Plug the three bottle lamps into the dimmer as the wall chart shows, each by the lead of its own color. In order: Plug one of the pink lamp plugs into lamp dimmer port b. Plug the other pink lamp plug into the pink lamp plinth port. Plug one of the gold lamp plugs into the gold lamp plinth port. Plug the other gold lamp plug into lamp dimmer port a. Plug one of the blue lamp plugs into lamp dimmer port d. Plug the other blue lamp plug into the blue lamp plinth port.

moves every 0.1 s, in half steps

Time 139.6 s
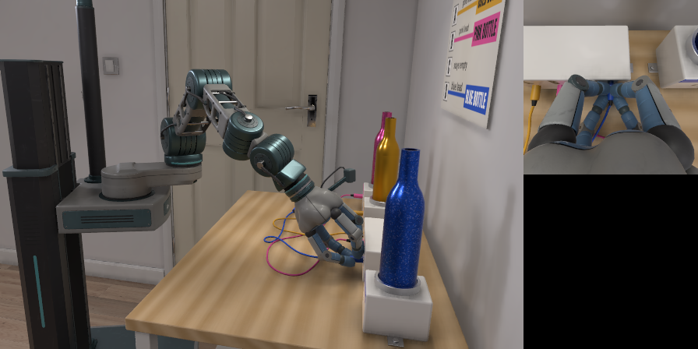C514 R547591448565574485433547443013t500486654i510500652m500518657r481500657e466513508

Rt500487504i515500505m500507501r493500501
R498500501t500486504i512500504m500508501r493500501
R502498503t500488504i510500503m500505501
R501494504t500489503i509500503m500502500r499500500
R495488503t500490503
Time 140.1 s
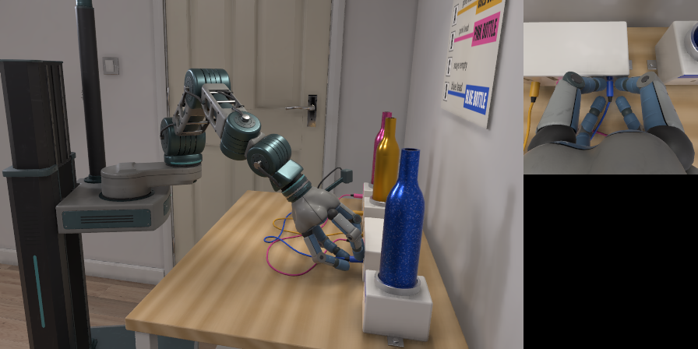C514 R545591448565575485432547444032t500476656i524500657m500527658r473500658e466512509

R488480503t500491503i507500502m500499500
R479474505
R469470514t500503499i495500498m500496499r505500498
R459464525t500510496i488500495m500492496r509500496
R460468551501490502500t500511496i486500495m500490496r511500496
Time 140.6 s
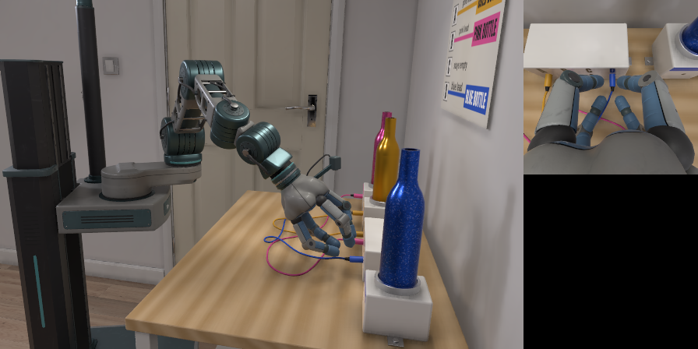C514 R539584451565574484433547443031t500473657i525500657m500523656r478500656e461506514

R466476581501474502500t500501500i501500501m500503501r496500501
R475484599499460503500r493500503
R483490606501448504500e483492521
R486494604502440503500
R486498597502438503500
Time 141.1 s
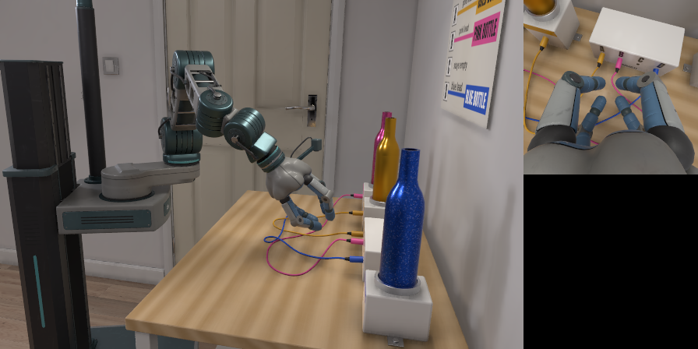C514 R532580476565576508456546423032t500474657i525500657m500525657r475500657e455502521

R485500592501438502500
R484504591501438502500
R483506589499438503500
R480508588499438503500
R478510592499438503500
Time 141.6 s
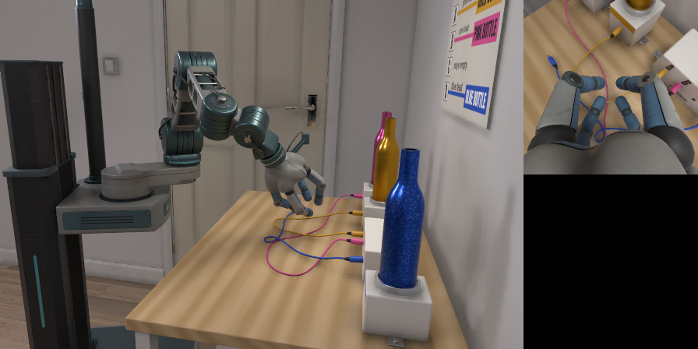C514 R527581500551577539501544410032t500474657i526500657m500525657r475500657e457502519

R475512595501438502500
R474514597501442502500e522514511
R476514593501448502500e519512524
R479510580499462503500e514506524
R482508563501476502500e502500528
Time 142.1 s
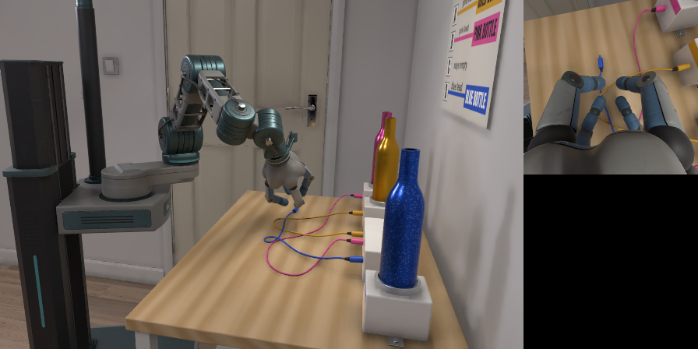C514 R520584524527578557541544420032t500474657i526500657m500525657r475500657e461504524

R488506539501488502500
hold
hold
hold
hold
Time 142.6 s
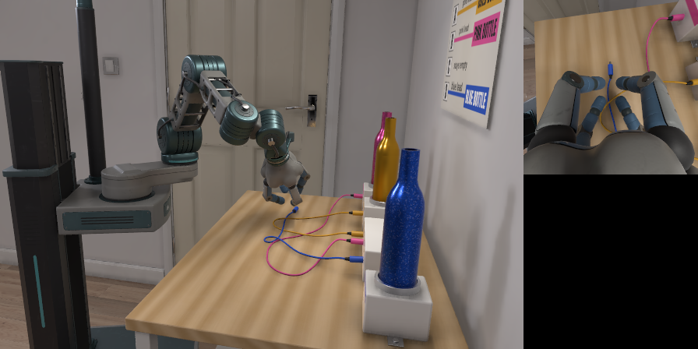C514 R519584529523578558545545423032t500474657i526500657m500525657r475500657e461504526

R507510517
R515520536500498500500
R520530551500496500500
R523534555499496498500
R520534551
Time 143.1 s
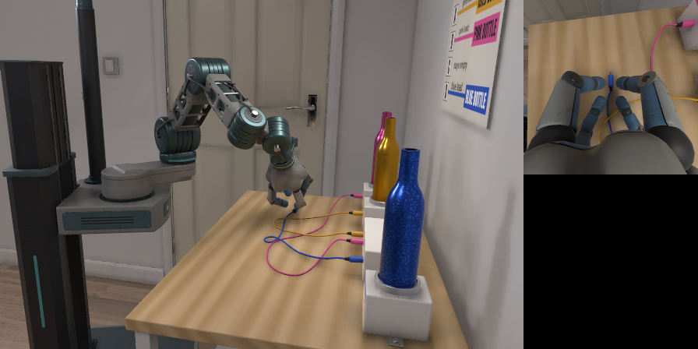C514 R522590538522578559547545424032t500474657i526500657m500525657r475500657e463506531

R516532542
R511528527500500500500
R505524514t500504500i495500500m500496500r505500500
R501516504
R501510502t500504500i495500500m500497501r504500501
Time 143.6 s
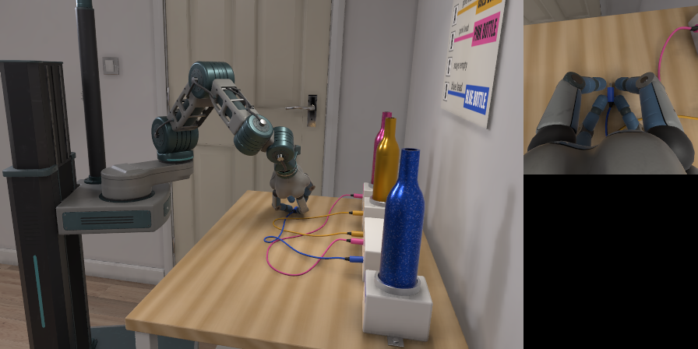C514 R525596545522578559547545424024t500477657i522500657m500521656r480500656e465508534

Rt500504500i495500500m500503501r497500501
Rt500504500i495500500
R501504502t500502500i499500500m500502501r499500501
Rt500501499i496500498m500498500r503500500
R501502502t500502498i495500497m500496499r505500499
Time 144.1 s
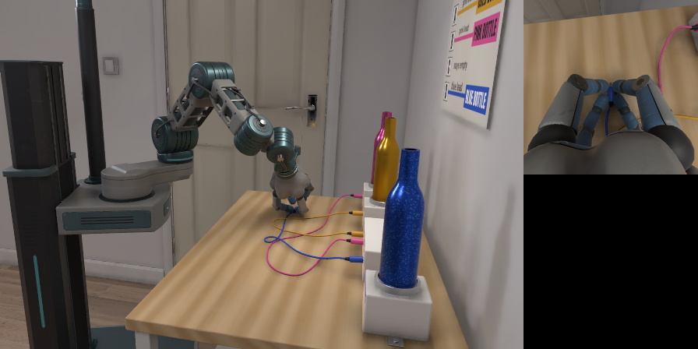C514 R525596545522578559547545424019t500482657i517500657m500519656r482500656e465508534

R501500502t500503498i495500497m500495498r506500498
Rt500502499m500495499
R500496500t500501500
R500494500i499500500
R500492500
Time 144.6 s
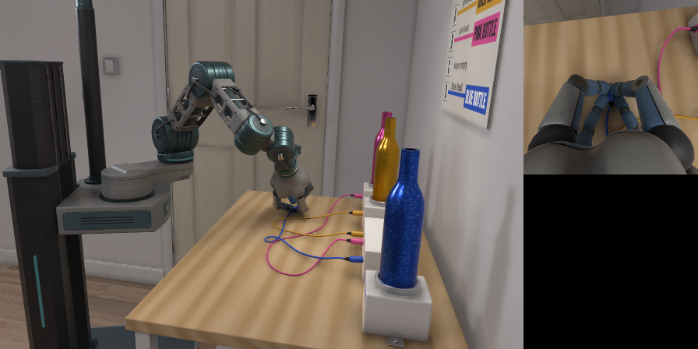C514 R525596545522578559547545424016t500484655i512500654m500519657r482500657e465508534

R499488498
R500480493
R501470487
R505460482
R506458477
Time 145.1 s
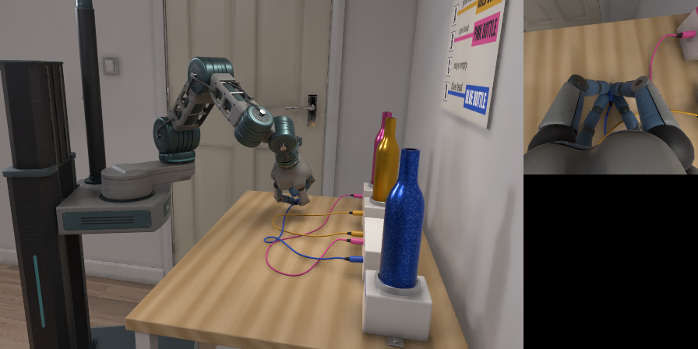C514 R525590542522578559547544424016t500484655i512500655m500519657r482500657e465505533

R504462473
R502476482
hold
hold
R502500499
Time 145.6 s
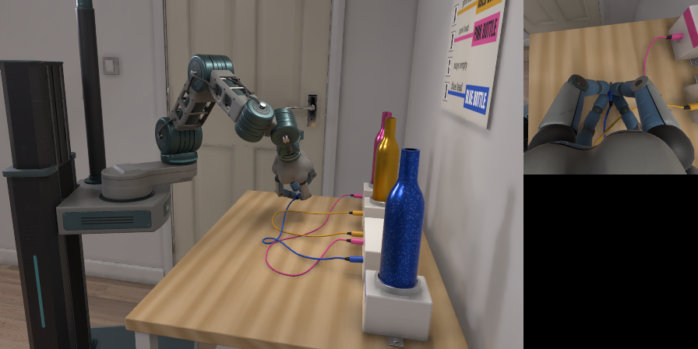C514 R526584539522578559547545424016t500484655i512500655m500519657r482500657e465504531

hold
R500500500
hold
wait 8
R510496483500516500500
R522490465500536500500e483494507
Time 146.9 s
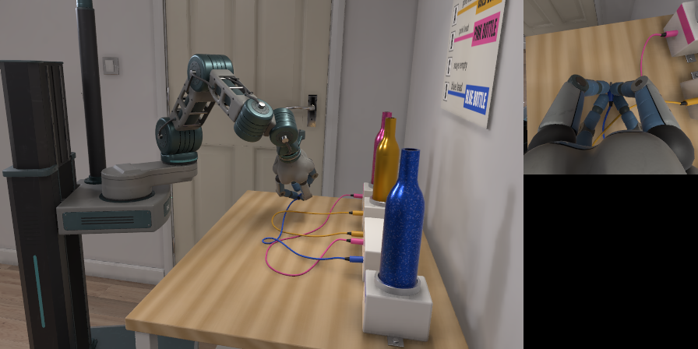C514 R528584537526578557541545421016t500484655i512500655m500519657r482500657e465503531

R531486453500554500500e471490515
R534486450500564500500
R534486450499568498500
R531488453497570499500
R530486455498570501500
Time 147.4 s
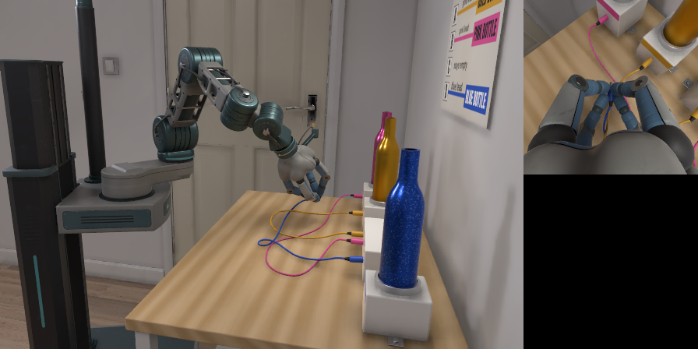C514 R537581524553578534491545411016t500484655i512500655m500519657r482500657e457499537

R530488458500570500500
R528488456499570498500
R528488459497572499500
R528488459498572501500
R530488458498570501500
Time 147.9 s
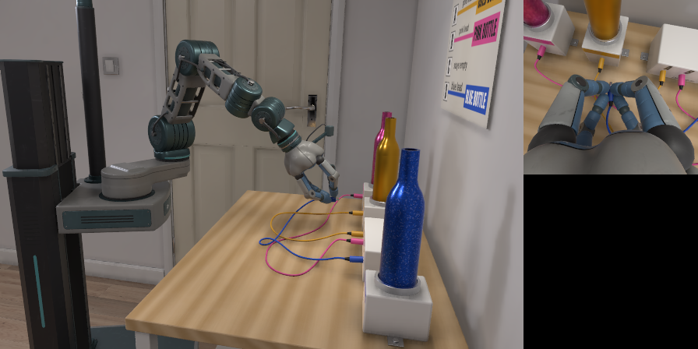C514 R545578511563578497440545434016t500484655i512500655m500519657r482500657e454494550

R530488458498570504500
R532486459498570504500e526510538
R534488458499572506500e544520528
R535490452501572504500e559528516
R540490449502570506500
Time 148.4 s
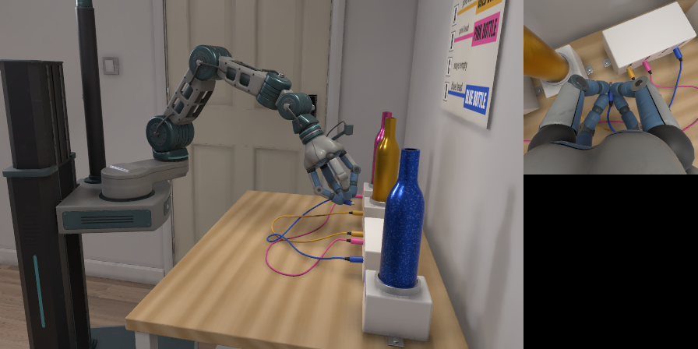C514 R552575500549580465413543477016t500484655i512500655m500519657r482500657e462497557

R542490445502566506500
R546496442503550505500
R544504444502532503500
R532514459501516502500
R518524480
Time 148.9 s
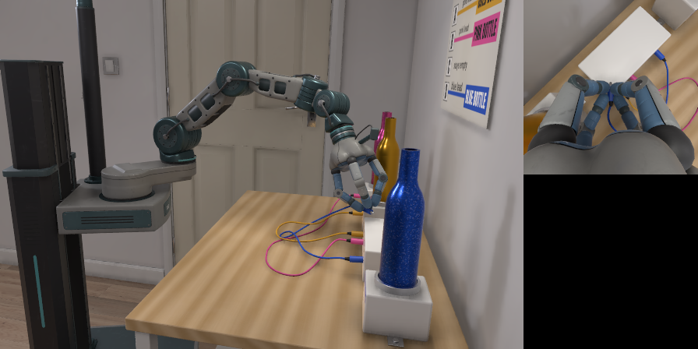C514 R562576486529583453409539513016t500484655i512500655m500519657r482500657e482507550

R507520496
R502512496
R499508498
R500506500
hold
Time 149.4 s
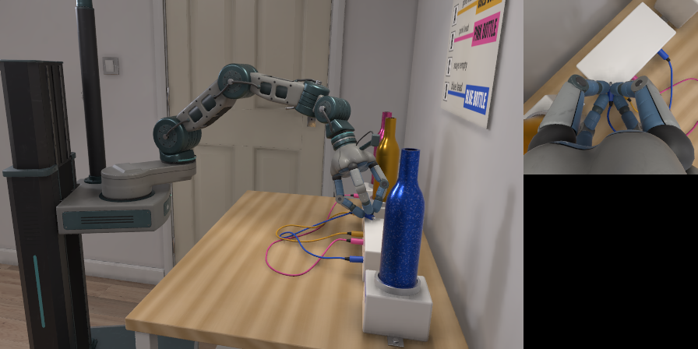C514 R563579485529583452409539513016t500484655i512500655m500519657r482500657e483509549

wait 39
Ri501500500m500496498r504500498
R500502500t500498501i504500501m500498499r502500499
R500504500t500496501i507500502m500501500r499500500
Rt500496502i507500503m500501501r497500501
R498506501i505500502m500501501
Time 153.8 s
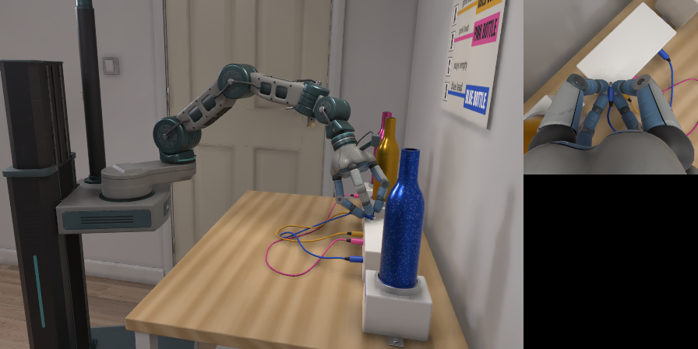C514 R563579485530583452409540512020t500481657i518500656m500520657r481500657e483509549

R498508501
Rr498500501
Rt500505500i496500500
R500504500t500505498i493500497m500492497r507500497
Rt500511494i483500491m500482491r518500491
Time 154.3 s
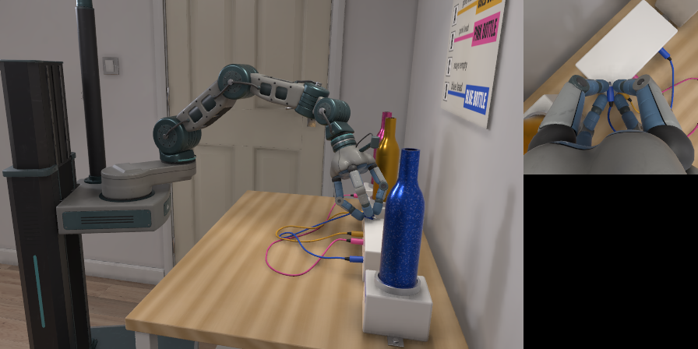C514 R562580485529583453409539512017t500484657i517500657m500520658r479500657e483509549

Rt500515490i477500485m500473484r527500484
Rt500513492i480500487m500472483r528500483
Rm500473483
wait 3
R500502500
hold
R500498500
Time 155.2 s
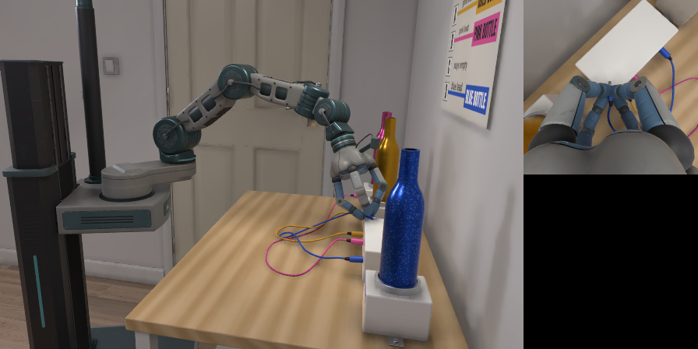C514 R562580485529583452409540512009t500490653i507500651m500517656r482500656e483509549

R500492500
R498482501
R494478502
R475482495500498500500
R454490483500496500500
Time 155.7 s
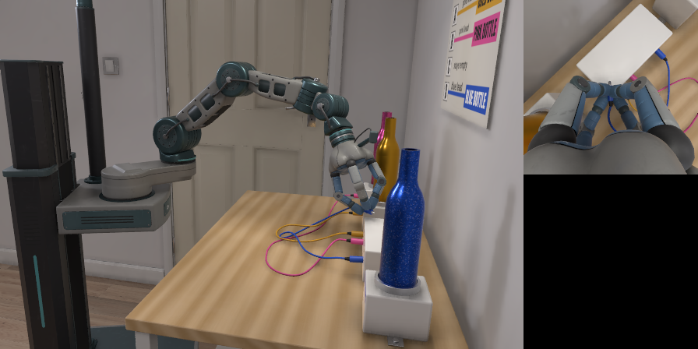C514 R560577485530583453409539512009t500490653i507500651m500517656r482500656e481507550

R433496468499486498500
R422504456499476498500
R427508436498466497500
R442510418498460497500
R457510401498456497500e468504420
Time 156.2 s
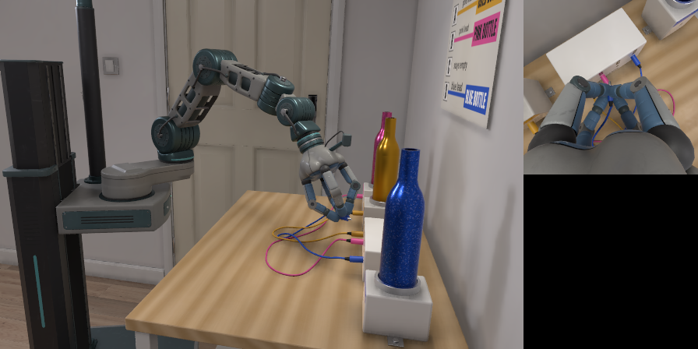C514 R544578472541581459409541490009t500490653i507500651m500517656r482500656e466499543

R468508396498454497500e479516405
R473508393499454496500e485526392
R475510391499454496500
R472510391498456494500
R472510391498460494500
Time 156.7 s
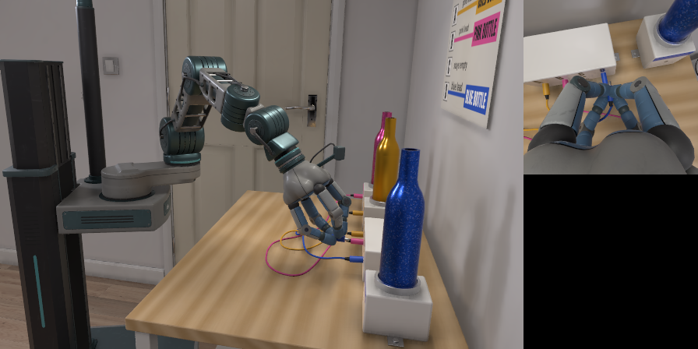C514 R537580445557579477422543455009t500490653i507500651m500517656r482500656e462506516

R473510393499472496500
R475510391501482497500
R475512396501490497500
R476516400
R483530425
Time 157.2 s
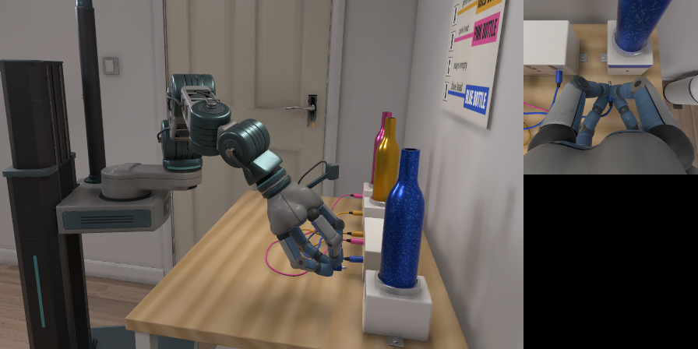C514 R531582421561578486430544444009t500490653i507500651m500517656r482500656e459516487

R491542451e496544452
R506538474
R517526486
R515512494
R507504500
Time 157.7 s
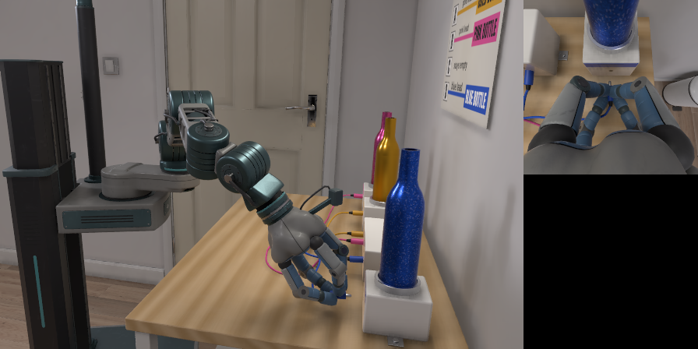C514 R532591411561578486431545444009t500490653i507500651m500517656r482500656e460524479

hold
hold
hold
hold
R508500497
R517500493
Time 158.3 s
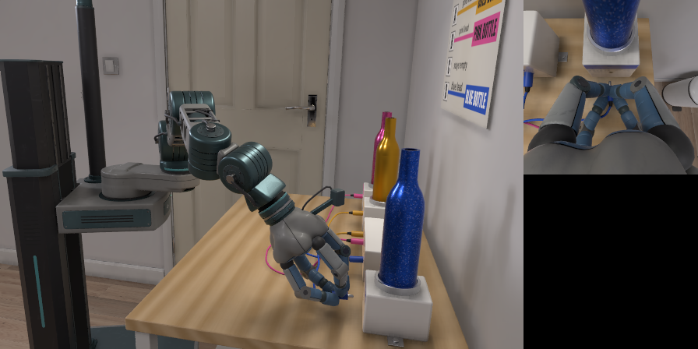C514 R533591411561578486431545444009t500490653i507500651m500517656r482500656e461524479

R519500492
R515500494
R512498497
R511498498
R509500499
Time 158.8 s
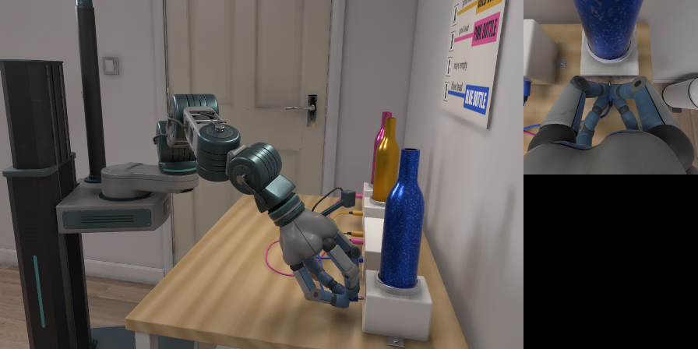C514 R536591410561578486430545444009t500490653i507500651m500517656r482500656e462525477

R511500502
R514498503
R516498502
R517498500498500497500
R518498502497500492500
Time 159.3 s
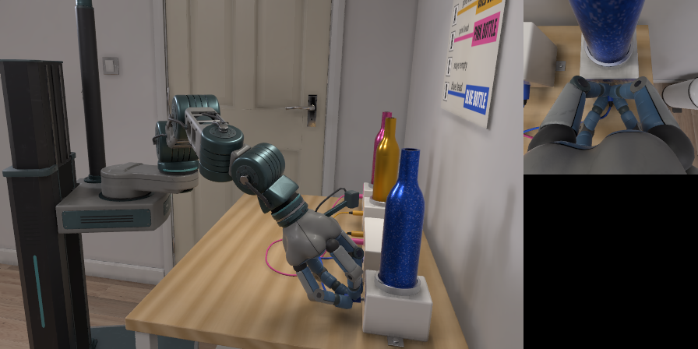C514 R538591409561578486430545444009t500490653i507500651m500517656r482500656e463526476

R517498500497498492500
R516498499497498492500
hold
hold
hold
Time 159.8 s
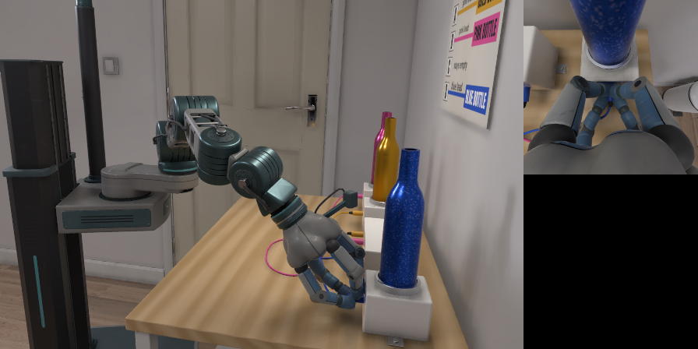C514 R539591409564575485432547444009t500490653i507500651m500517656r482500656e463526476

hold
R507498503
R502498503
R499498506
R496498505
hold
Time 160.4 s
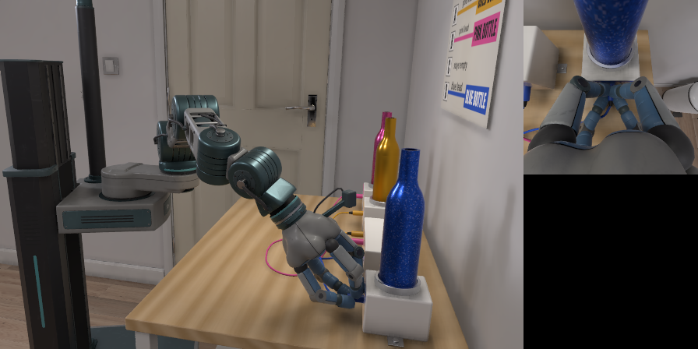C514 R539591410565575485432547443009t500490653i507500651m500517656r482500656e463526477

R497498502
hold
R496498501
hold
R497498502
Rt500507496i488500493m500476486r524500486
Rt500501499i497500498m500485492r515500492
Rt500495502i506500502m500494497r506500497
Rt500493503i510500504m500498499r502500499
hold
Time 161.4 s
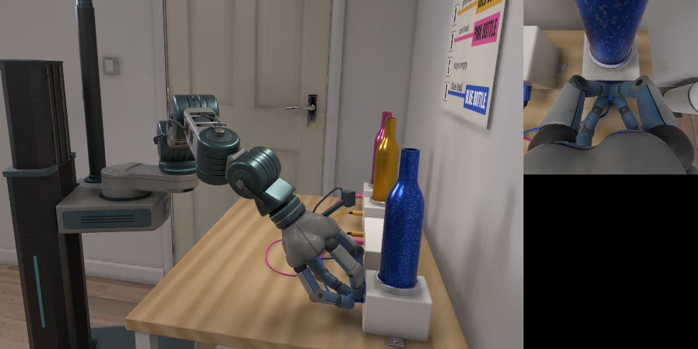C514 R538591410565575485433547443013t500487654i512500653m500519657r481500657e462526477

Rt500500499i495500497m500486493r513500493
Rt500501499i494500497m500486493
R500500500t500496501i501500500m500494496r506500496
Rt500489504i512500504m500504500r497500500
Rt500487504i515500505m500507501r493500501
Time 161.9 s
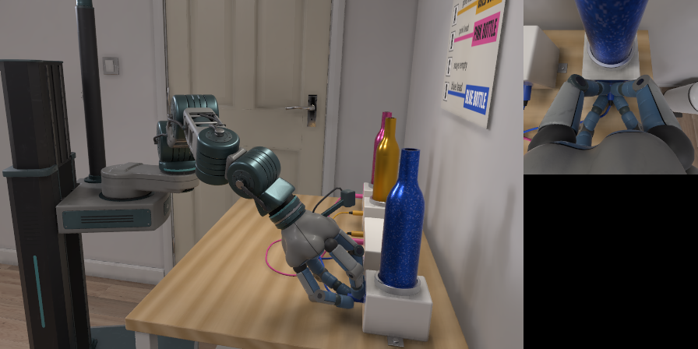C514 R538591410565575485433547443015t500486653i514500653m500520657r480500656e462526477

R498500501t500486504i513500504m500507501r493500501
R501498502t500488504i510500504r495500501
R501496504t500490503i509500503m500502500r498500500
R496490505t500490504i508500503
R490484507i507500502
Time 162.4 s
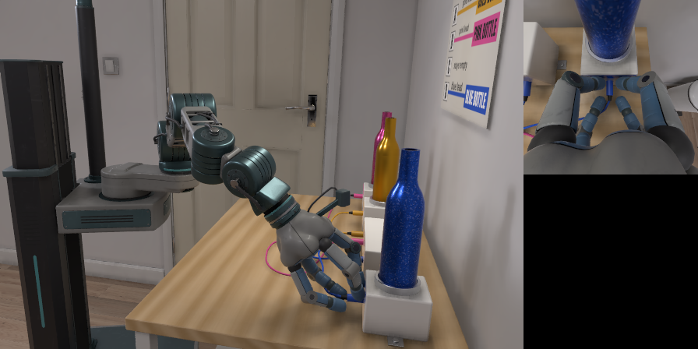C514 R536590410565575485432547443033t500474657i526500657m500526657r474500657e461525478

R481476508
R470470513i499500500
R455460519501500502500t500504499i497500499
R445454540502500503500t500494498i508500499m500511500r489500500e473458545
R439452570503500508500t500492498i511500499m500513500r487500500e473446574
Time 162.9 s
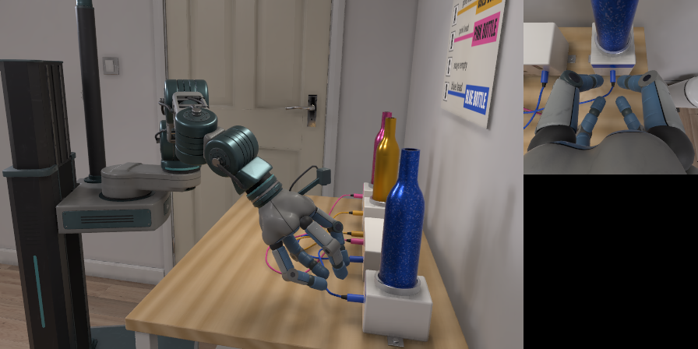C514 R527581415564575485432547443041t500469659i530500658m500528657r471500657e456517484

R439456599502500511500m500511500e475436599
R442460614502500511500e477434612
R444464620503498512500e473438617
R448466622503498512500
R451468616505500511500
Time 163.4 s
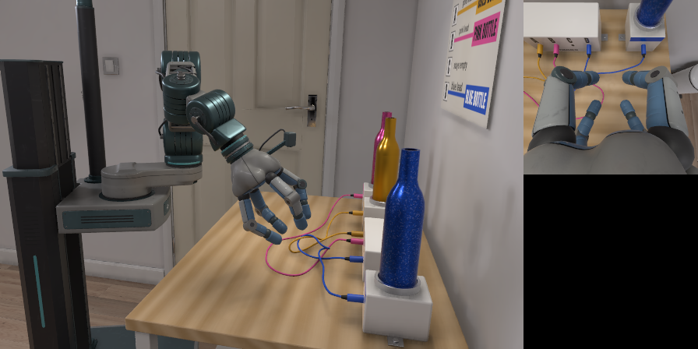C514 R513572440559580486429542444059t500461657i539500657m500539658r461500657e449501513

R454470604504500509500
R462476584504500509500
R472484562
R484490540
R492496520
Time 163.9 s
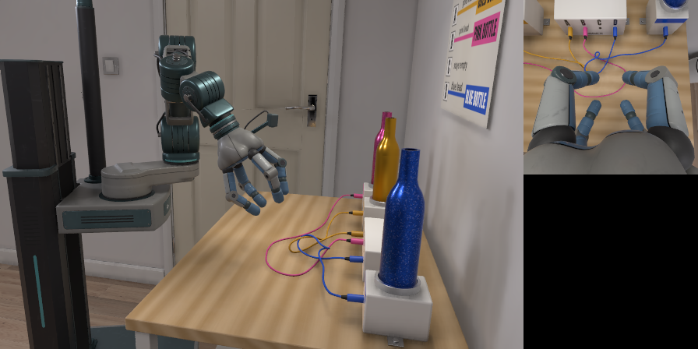C514 R503566463554583487426539445059t500461657i540500657m500539658r461500657e444492532

hold
R500502500501498502500
hold
hold
hold
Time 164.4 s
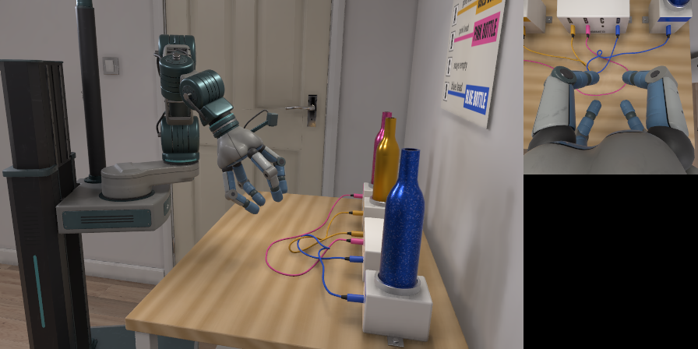C514 R502566463553584488426539444059t500461657i540500657m500539658r461500657e444492532

hold
hold
hold
hold
hold
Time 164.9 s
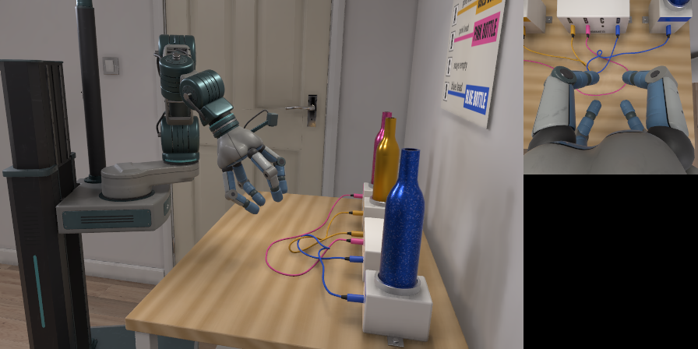C514 R502566463553584488426539444059t500461657i540500657m500539658r461500657e444492532

done
